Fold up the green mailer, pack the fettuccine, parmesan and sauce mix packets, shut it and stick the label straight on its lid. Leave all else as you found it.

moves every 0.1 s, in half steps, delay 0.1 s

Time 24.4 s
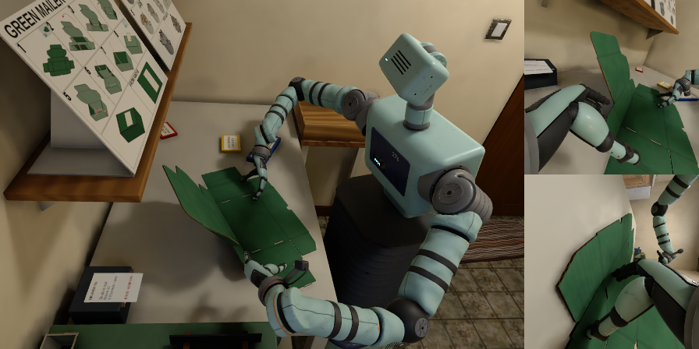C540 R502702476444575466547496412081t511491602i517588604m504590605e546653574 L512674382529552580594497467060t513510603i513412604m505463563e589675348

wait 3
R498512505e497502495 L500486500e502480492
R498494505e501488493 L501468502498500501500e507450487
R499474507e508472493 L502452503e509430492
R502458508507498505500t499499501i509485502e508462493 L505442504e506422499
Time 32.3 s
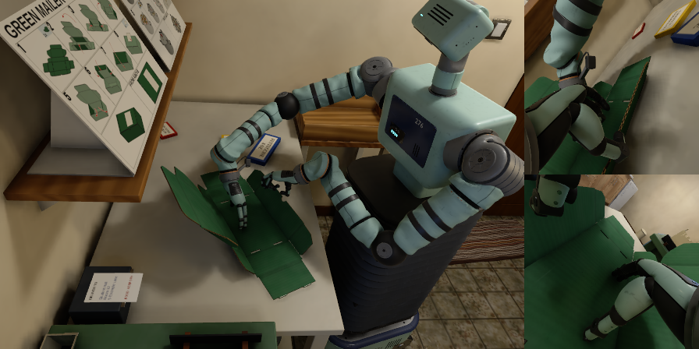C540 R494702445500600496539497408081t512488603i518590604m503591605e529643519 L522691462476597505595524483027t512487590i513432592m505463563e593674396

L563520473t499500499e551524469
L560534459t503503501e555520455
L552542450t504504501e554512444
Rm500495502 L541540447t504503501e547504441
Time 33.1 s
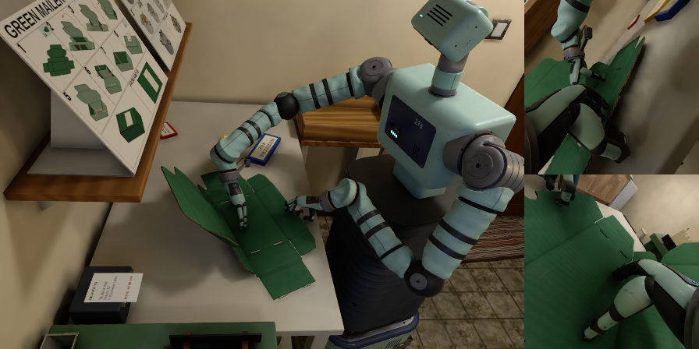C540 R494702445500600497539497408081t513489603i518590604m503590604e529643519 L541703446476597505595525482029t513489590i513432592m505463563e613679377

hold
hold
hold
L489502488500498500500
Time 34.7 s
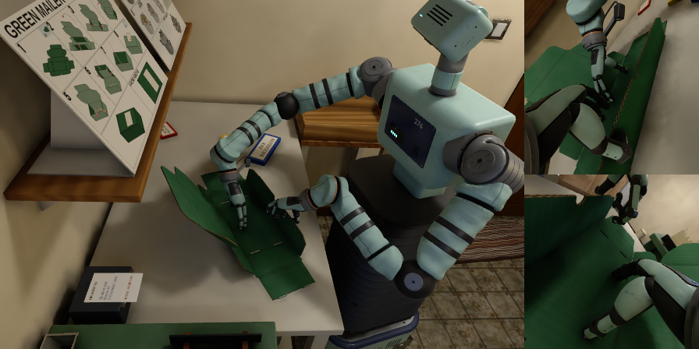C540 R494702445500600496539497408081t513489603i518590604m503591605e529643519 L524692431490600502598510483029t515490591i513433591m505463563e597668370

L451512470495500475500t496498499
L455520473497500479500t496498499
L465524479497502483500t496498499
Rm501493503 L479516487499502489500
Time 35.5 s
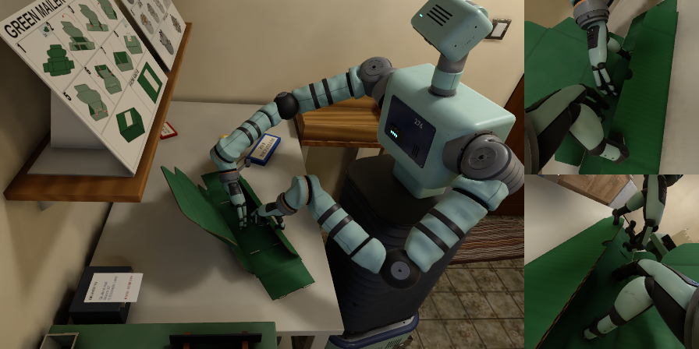C540 R493702445500600497539497408081t513489603i518590604m504591605e529643519 L519693428502600500599498483028t511488590i513433591m505463563e591664371

Rt503505502 L563488531501500506500
L563480522500500509500
Rm501492502 L560466508501504513500t501500500
L552468491497516511500t502501500e529496463
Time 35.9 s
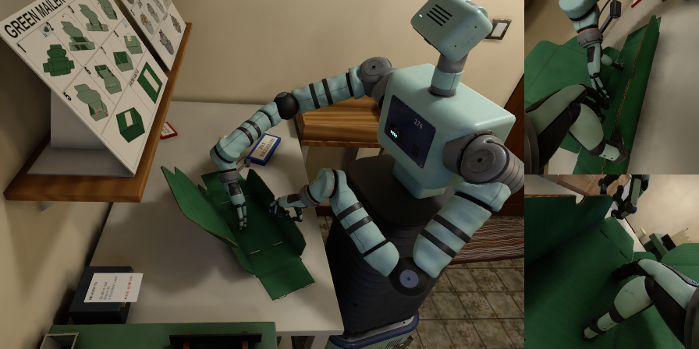C540 R494702445500600496538497408081t513489603i518590604m503591605e529643519 L532688432493600501598507482027t510488590i513433591m505463563e599669370

L548480480492526509500e526482449
Rt503505501 L542488476490532506500t502501500
L539492476488534502500
L537494477488534502500
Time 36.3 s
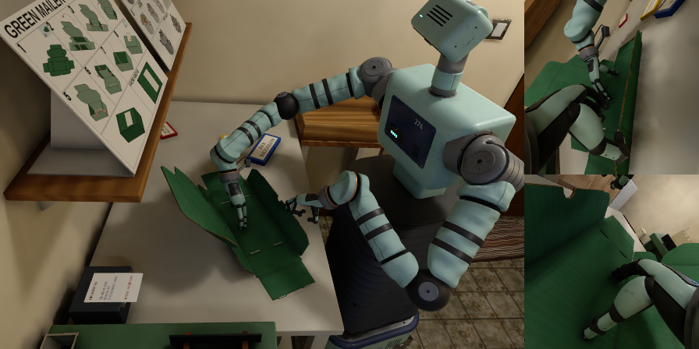C540 R494702445500600497538497408081t513488603i518590604m503590605e529643519 L541685427487599495591510460028t513488590i513433591m505463563e604664359

Rm501492503 L536494478489532504500
L528494477489532504500
L521494477488534502500
Rt502505502 L516494475488534502500
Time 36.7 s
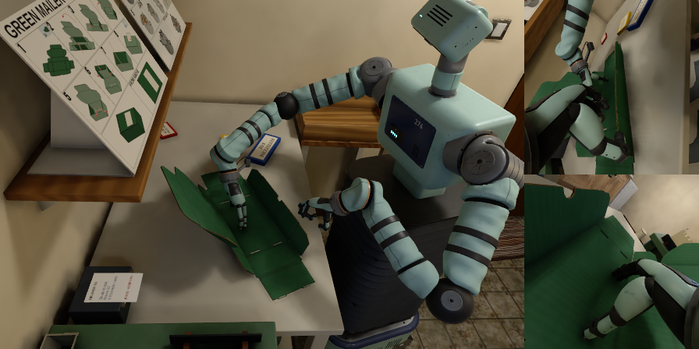C540 R494702445500600497539497408081t513489603i518590604m503591605e529643519 L548683422482598490578508438028t513488590i513433591m505463563e609657349

L513492474489532504500
Rt502506501 L510492473489532504500
L509494472486532503500
L508494470488532502500
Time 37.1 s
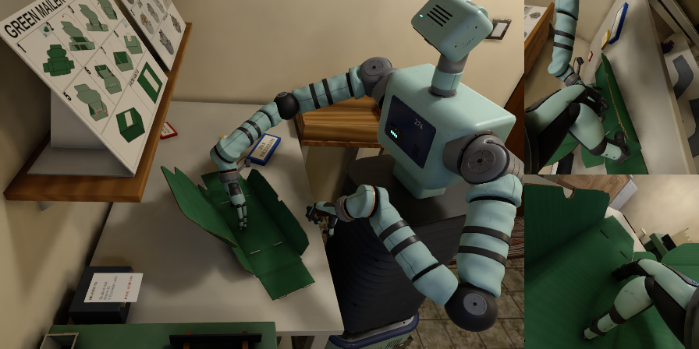C540 R494702445500600497538497408081t513488603i518590604m503591605e529643519 L550682416476596486562504422028t513488590i513433591m505463563e611651343

L507494471490530503500
Rt502504501 L503496480494518501500
Rm502490503
hold
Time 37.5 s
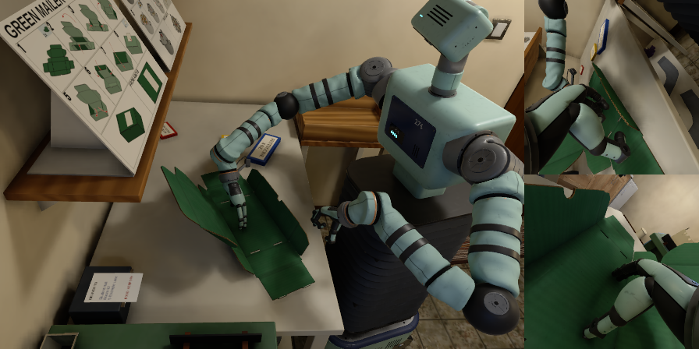C540 R494702445500600497538497408081t513489603i518590604m503591605e529643519 L551681411472595485547500412028t513488590i513433591m505463563e614642337

L500498500500500500500
hold
Rm501490503
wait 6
Rt501504500m501490503
hold
hold
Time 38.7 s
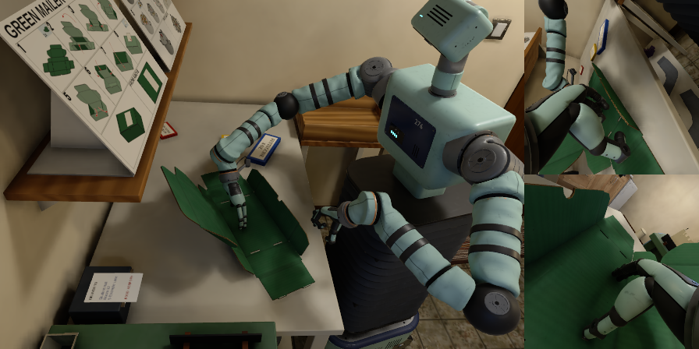C540 R494702445500600497538497408081t513489602i518590604m503591605e529643519 L551681411471595485547500412028t513488590i513433591m505463563e614642337

hold
Rm501489503 Lt500504504i500494503m500499504
Lt501514509i500480505m499490520
Rt501504501 Lt501526508i503467501m498461533
Lt500534498i505468496m498434524
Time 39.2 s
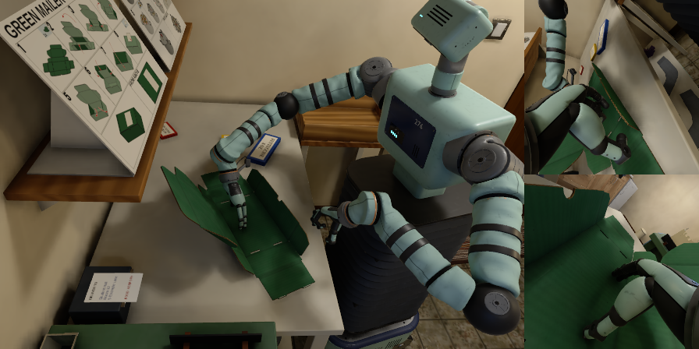C540 R494702445500600497538497408081t513489602i518590604m503591605e529643519 L551681411471595485547500412045t514497597i513419596m504459576e614642337

Lt499529491m500437506
Li503489496
Li501495498
Lt500502497
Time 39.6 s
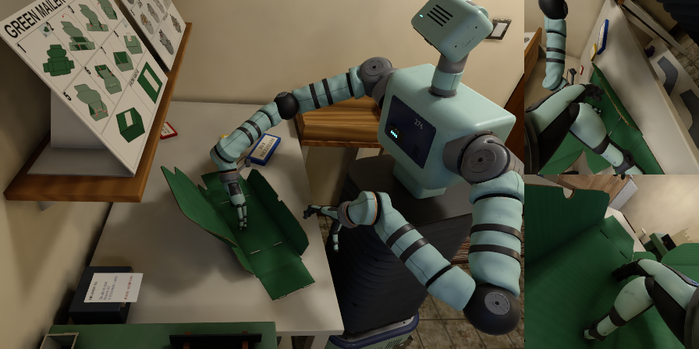C540 R494702445500600497538497408081t513489602i518590604m503591605e529643519 L551681411471595485547500412081t513529592i517393591m504394593e614642337

L500502500498500501500t500498501i500502502m500502502
L507520501496500505500t500492506i500508506m500508507
L514536501495502507500t500489509i500512509m500511509
L523540501496502509500t500490507i500512508m500512508
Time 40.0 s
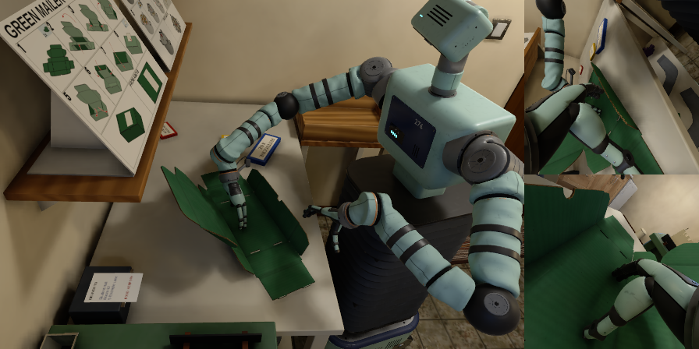C540 R494702445500600497538497408081t513489602i518590604m503591605e529643519 L552684411469594483547500412081t513526593i518395594m504395595e617645338

L528540500494500510500i500511508m500512508
Rt500504501m502489502 L528540500494500510500t500496502i500509506m500505503
L523540501496502509500t500496502i500506503m500505503
L505534497t500495503i500504502m500503502
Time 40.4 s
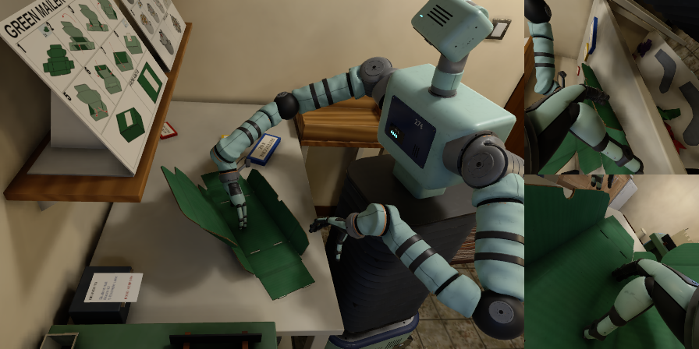C540 R494702445500600497538497408081t513489602i518590604m503590605e529643519 L558693411462590480546500411081t513517599i518408603m504406603e627652340

Rm502489503 L489528493498500501500t500495503m500501501
L481524490t500498500i500506502m500503500
Rt500505501 L479520491t499500500i500501500m500501500
L478512485t500498501
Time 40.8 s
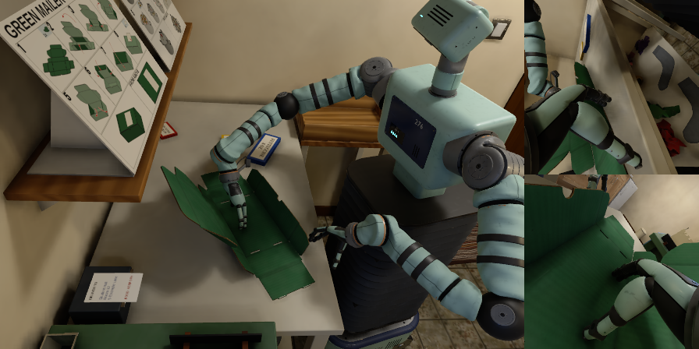C540 R494702445500600497538497408081t513489602i518590604m503590605e529643519 L556699410461590479546500411081t513513602i518411604m504409605e627653340

L477502479i500497499
L475496475502500499500
L475492475505500497500
L471490477509502495500
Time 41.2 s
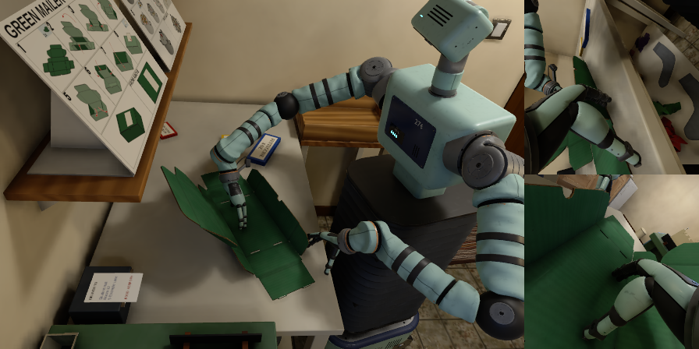C540 R494702445500600497538497408081t513489602i518590604m504590605e529643519 L550701405461590480546500411081t513511603i518410604m504409605e624649338

L463488480513504490500
L453484485516504488500m499501500
L446484494517502486500
L444484506516500484500m498500500
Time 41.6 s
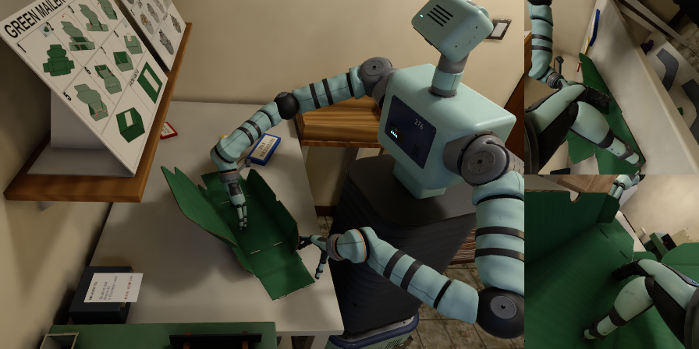C540 R494702445500600497538497408081t513489602i518590604m503590605e529643519 L542698401468594491544506410081t513511603i518410604m505410605e615641336

L446484519512500481500
L451490532510500481500
L459496542511500480500
L469502547511500480500
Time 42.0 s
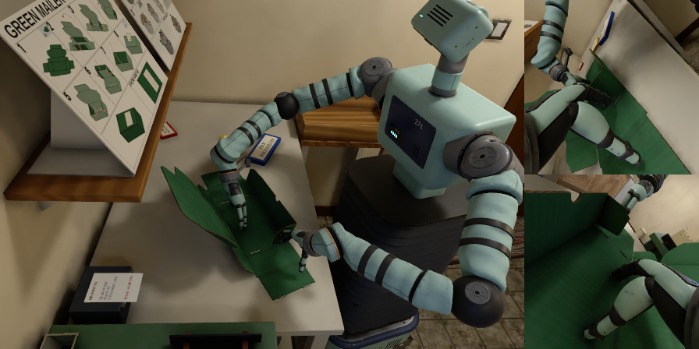C540 R494702445500600497538497408081t513489602i518590604m504590605e529643519 L531696407482598500545508411081t513511603i518410604m503411605e601639341

L480506550511500480500m499498500
L495508551507500484500m500499500
L506510552504500491500
L516512544i501498499
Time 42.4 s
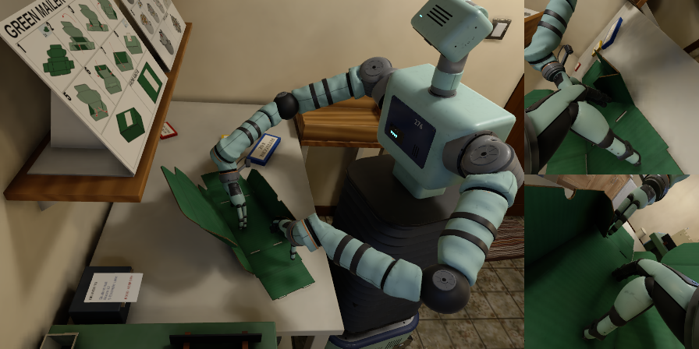C540 R494702445500600497538497408081t513489602i518590604m504590605e529643519 L529698418495600507546508411081t513511603i517412604m503409605e593642348

Rt499505501 L517512534
L510508517
L503500501i501498500
L490482478i502498500
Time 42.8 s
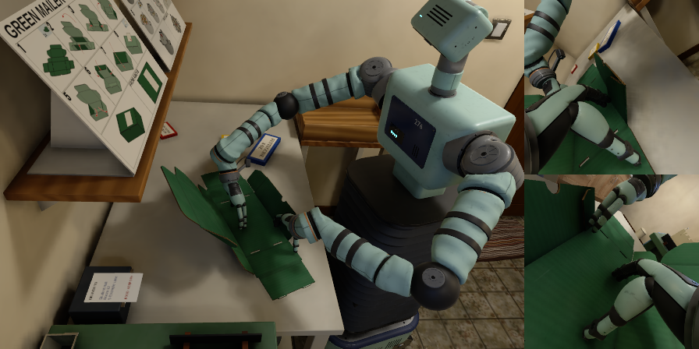C540 R494702445500600497538497408081t513489602i518590604m504590605e529643519 L532700424496600507546509412081t513511603i517410604m503409605e593644349

L481462458500500500500
L483438457499500503500
L489420460498498504500i500501501
L493426451495490503500
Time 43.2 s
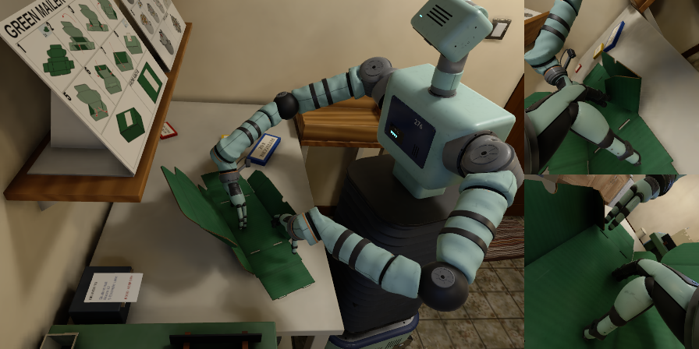C540 R494702445500600497538497408081t513489602i518590604m504590605e529643520 L528690416494600507546509412081t513511603i518409603m503409605e594635344

L492442438495480498500
Rm501488504 L489464424496474493500
L487484416497468490500
L487492413495466491500
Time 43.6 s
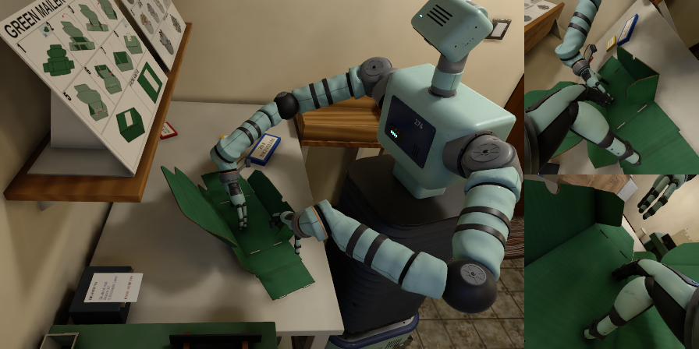C540 R494702445500600497538497408081t513489602i518590604m504590605e529643520 L527679401495600503560505420081t513511603i518410604m503409605e600626337

Rm501488503 L489494419495468491500
L493496451497480495500
L497498483
Rm501489502
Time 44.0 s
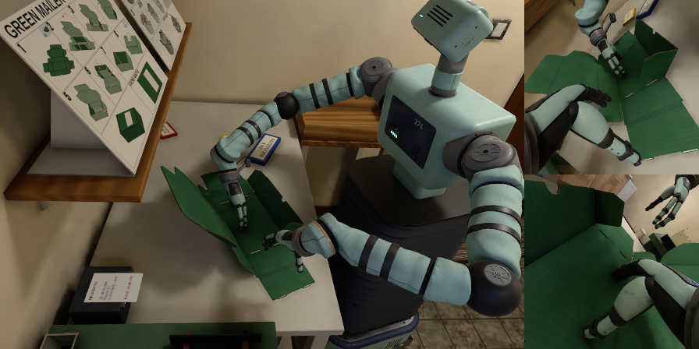C540 R494702445500600496538497408081t513490602i518590604m503590606e529643520 L525678387500600500574500433081t513511603i518410604m503409605e603623335

hold
hold
hold
L498500504
L498500505
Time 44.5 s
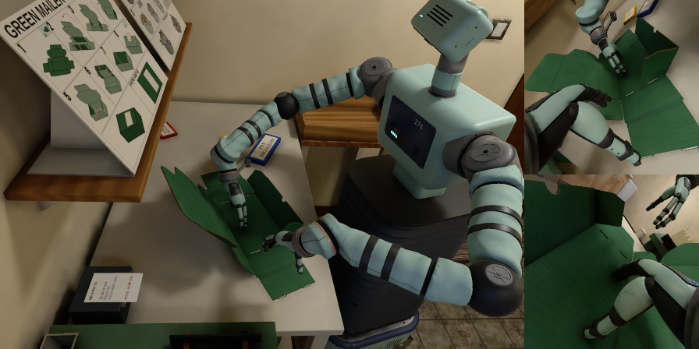C540 R494702445500600497538497408081t513490602i518590604m503590605e529643519 L525678387500600500574500433081t513511603i518410604m503409605e603623335

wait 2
L498500501
hold
L486514487500496500500
Rm502490502 L460540463500490500500
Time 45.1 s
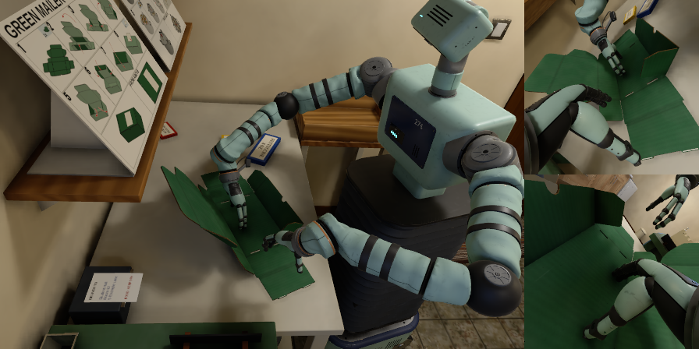C540 R494702445500600497538497408081t513490602i518590604m503590605e529643519 L524679387500600500574500433081t513511603i518410604m503409605e603624336

L444558449502486499500
L440562447500484500500
L445560467498486501500
L450556501498490501500
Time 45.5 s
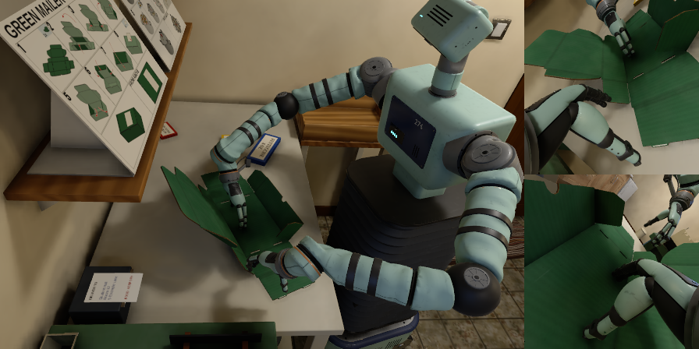C540 R494702445500600497538497408081t513489602i518590604m504590605e529643520 L513691377501600501581500441081t513511603i518410604m503409605e597632341

L466542526
L494522533
L513506532
L522498527
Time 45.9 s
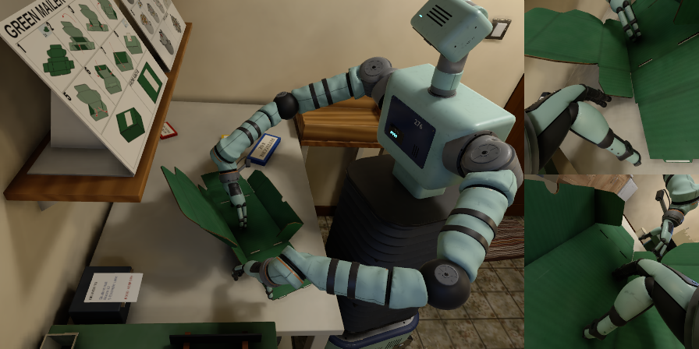C540 R494702445500600497538497408081t513490602i518590604m504590605e529643519 L508699382501600500582500443081t513511603i518410604m503409605e593636345

L525498525
Rm501490503 L525498525i501501500
L527498524501500502500
L531500519505500504500
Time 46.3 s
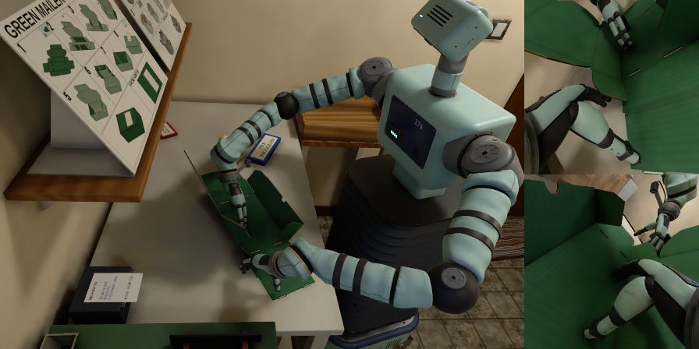C540 R494702445500600497538497408081t513490602i518590604m504590605e529643519 L514699387500600500583500444081t513511603i518411604m503409605e597636342

L533500522507502508500
L535494533508502509500
L525486541504504507500e513500495
L509480548502510503500e490494503
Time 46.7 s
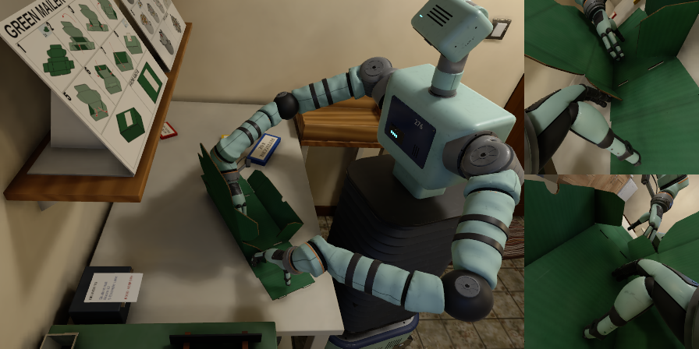C540 R494702445500600497538497408081t513490602i518590604m503590605e529643520 L521698392494600504582507443081t513511603i518411604m503409605e602637340

L492480551502514499500
L477484550502518499500
L466490542500522500500
L458498535500522500500m501500500
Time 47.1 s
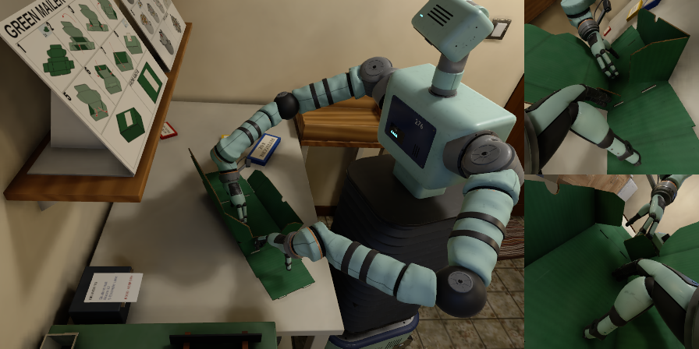C540 R494702445500600497538497408081t513490602i518590604m503590605e529643519 L519694403494600506575509434081t513511603i518411604m503410605e594636344

L453504531500516500500
Rm502491503 L449510524500508500500
L453514515500504500500
L460518507
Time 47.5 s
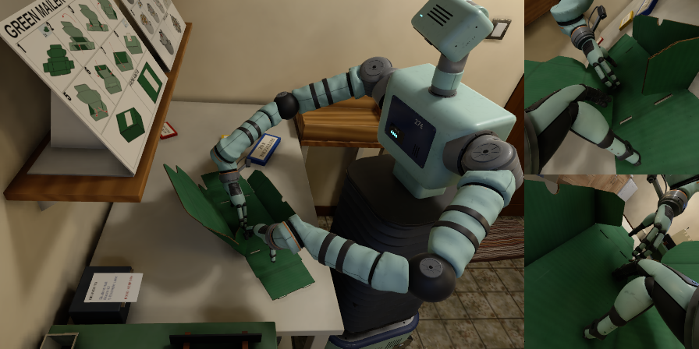C540 R494702445500600497538497408081t513490602i518590604m503590605e529643519 L509696409495600507567509427081t513511603i518411604m504411605e585639353

Rt500504500 L471514502
L487506501
L507492496m499498500
L528474493m499498499
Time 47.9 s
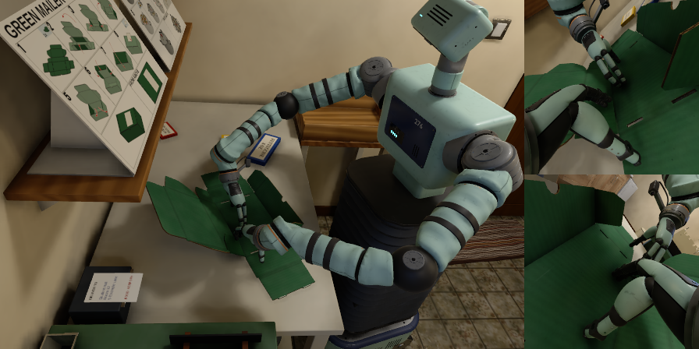C540 R494702445500600497538497408081t513490602i518590604m504591605e529643519 L504698410495600507567509426081t513511603i518411604m504411605e584640355

Rm501490503 L539456492
L537442493500498500500
Rm501489503 L530430492m500499500
L523422492m500500501
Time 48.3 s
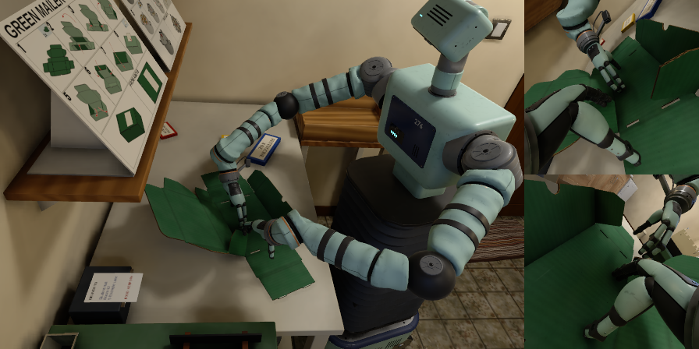C540 R494702445500600497538497408081t513490602i518590604m503591605e529643519 L512688408494600507568509427081t513511603i518411604m503409604e589632346

L512436493501498497500
L505468497
hold
L497498499500500500500
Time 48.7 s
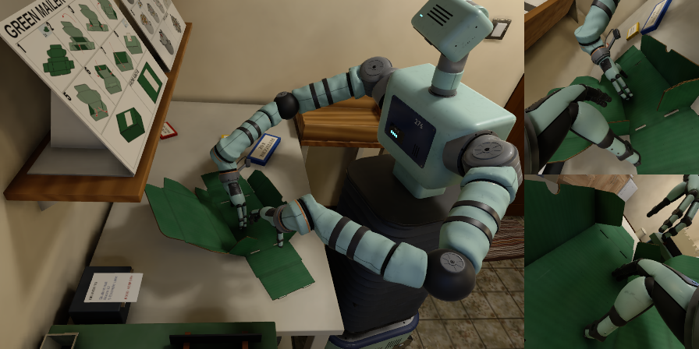C540 R494702445500600497538497408081t513490602i518590604m503591605e529643519 L515677407494600507569509428081t513511603i518411604m503409605e590627344

hold
hold
hold
hold
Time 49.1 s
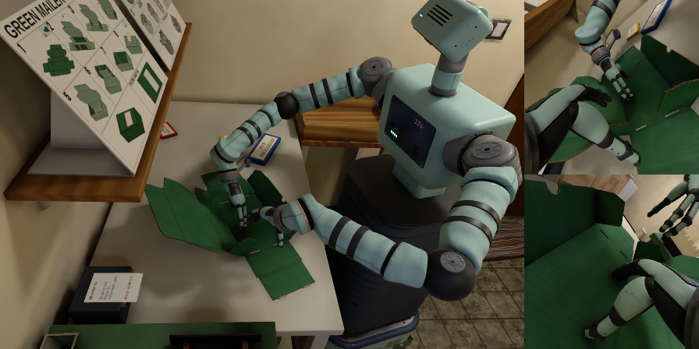C540 R494702445500600497538497408081t513490602i518590604m503591605e529643519 L514677407494600507569509428081t513511603i518411604m503409605e590627344

Rm501488502 L501500497
hold
hold
L498498501
hold
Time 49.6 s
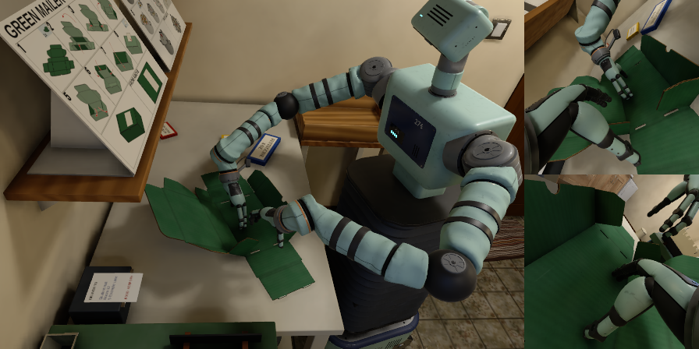C540 R494702445500600497538497408081t513490602i518590604m503590604e529643519 L515677407494600507569509428081t513511603i518411604m503409605e590627344

R504520507m502489503 Lt500503498i500496498m500497498
R506498506 Lt500509495i500491495m500492495
R505470504 Lt501514492i500486491m500487491
R501444506t500499501 Lt498516489i499484489m500486490
R500428509t500496501m499504499 Lt499512490i500487490m500489491
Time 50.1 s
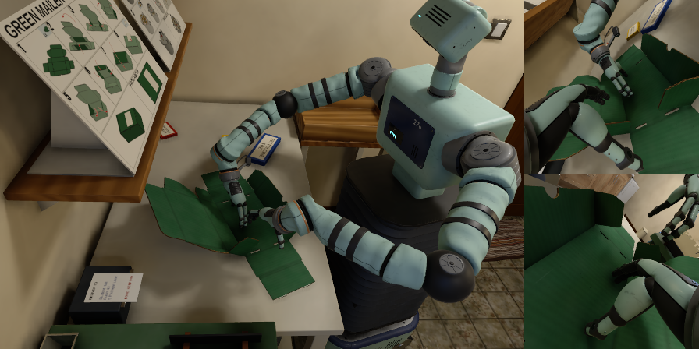C540 R494698445500600499539499408079t513493602i518590604m505581607e527640522 L514678407494600507569509428081t514521598i518400597m503400599e590627344

R495428528501502502500m498509498 Lm500492494
R485430547500506500500t500498500m499509498
R476436567501508497500e494460547 Lt500501499
R471446574501508497500m500502499e499462547 L499500503497502499500
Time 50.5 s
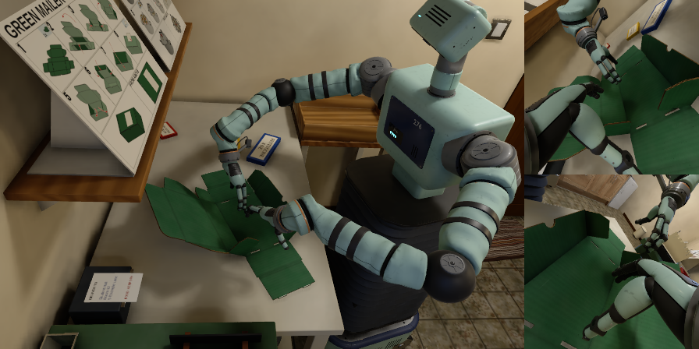C540 R491683453499600500536500407081t513489603i518590604m504589606e526631532 L514677407494600507569509428081t512530589i518390589m503390591e590627343

R474468560500508500500 L492502507489510497500
R479488544500508500500 L484506512481518495500
R480498539502508499500 L479508512475522493500
R480500537502508499500 L477508513473522492500
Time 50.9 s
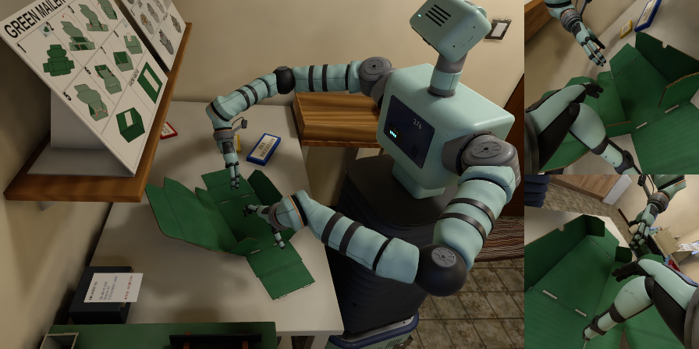C540 R486677464499600500531500405081t513489603i518590604m504590605e527628538 L512678408497600499563502423081t512531589i518390589m503389591e586626347

R481500536500506500500 L478508515473522492500
R481498536500506500500 L480506514475522493500
R481498536500508500500 L481506511475522493500
R481498536500508500500 L481506511474522494500
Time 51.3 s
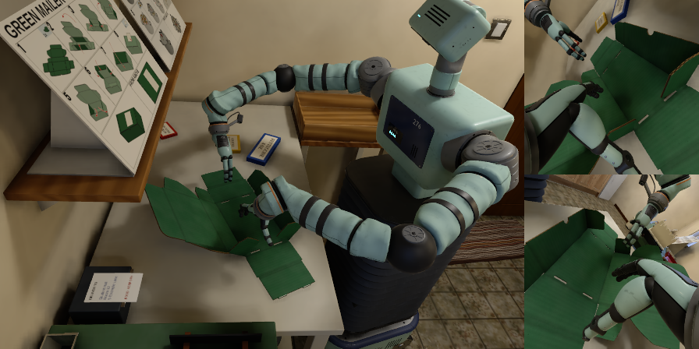C540 R481678473500600500525500403081t513489603i518590604m504590605e528628542 L506681410501597478546480414081t512531589i518390589m503389591e573622359

R481498536500508500500 L480508514474522494500
R481498536501508502500 L480508514475522493500
R481498536501508502500 L481508511473522492500
R481496536500508500500 L482508513474522494500
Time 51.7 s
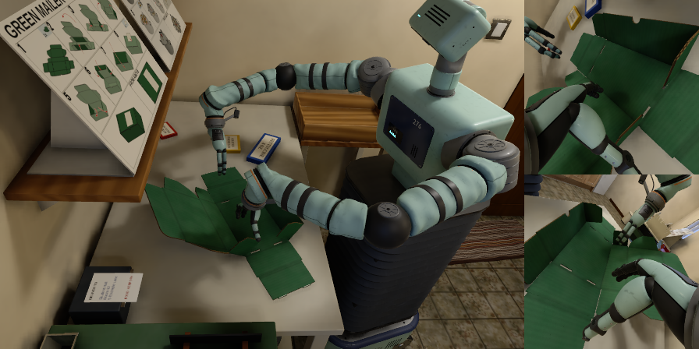C540 R476678482499600500519500402081t513489603i518590604m504590605e529627545 L501683412501591459530460413081t512531589i518390589m503389591e565621372

R483496535500508500500 L482508513474522494500
R484498532500508500500 L483508510476522495500
R490498519 L491504505486514496500
R500496504 L499498503
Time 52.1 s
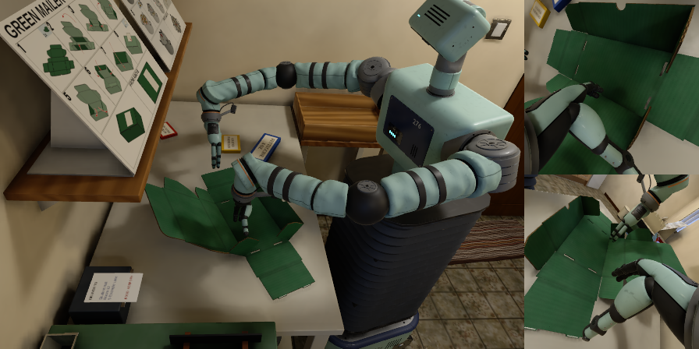C540 R472678489500600499513500401081t513489603i518590604m504590605e530627546 L497685414497583444515445418081t512531589i518390589m503389591e561621383

hold
hold
hold
hold
